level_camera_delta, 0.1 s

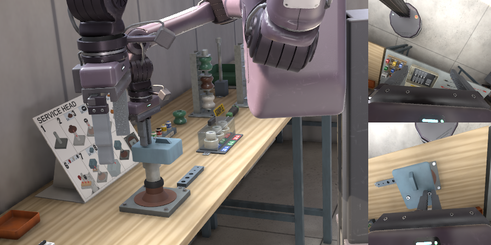R -154 561 1642, 0 100 0, -53 0 -85, 9. L -123 283 840, 0 100 0, -9 0 -100, 110. Base. Camera 1590, -2 30 95, 100 8 0

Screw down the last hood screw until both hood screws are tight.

R500501500500534500491 L500500500 B500500500
